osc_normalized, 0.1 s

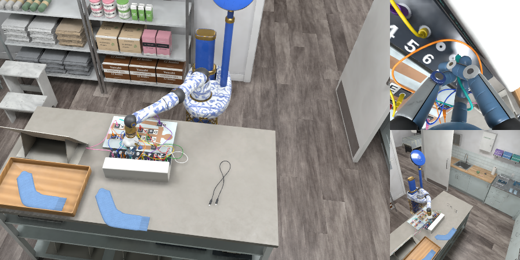R 648 -360 89, 18 -9 -98, 36 -92 15, 28, tips 0 18 133, -4 -20 135, 27 1 128. Base. Camera 1849 148 1796, -64 -7 -76, -12 99 1

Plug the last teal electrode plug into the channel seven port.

[0.001, -0.001, 0.008, 0.000, 0.000, 0.000, 0.75, 0.000, -0.038, 0.011, 0.051, 0.030, 0.008, -0.019, 0.019, 0.003, 0.000, 0.000, 0.000]
